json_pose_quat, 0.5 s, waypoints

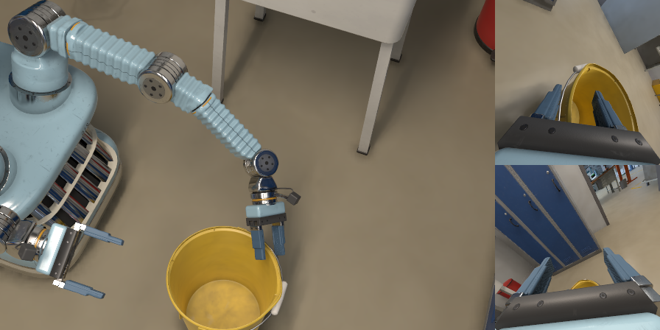R 536 -347 638, 99 7 -13, 2 -92 -39, 94. L 774 -33 271, 41 -74 -53, -54 -67 51, 59. Camera 949 -805 1920, -16 51 -85, 94 35 3
{"right": {"position": [0.536, -0.347, 0.638], "rotation": [0.155, -0.741, 0.122, -0.642], "gripper": 0.094}, "left": {"position": [0.774, -0.033, 0.271], "rotation": [0.366, 0.857, -0.179, 0.315], "gripper": 0.059}}

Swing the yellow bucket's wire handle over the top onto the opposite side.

{"right": {"rotation": [0.155, -0.740, 0.121, -0.643]}, "left": {"position": [0.774, -0.033, 0.255], "rotation": [0.364, 0.867, -0.154, 0.303], "gripper": 0.058}}
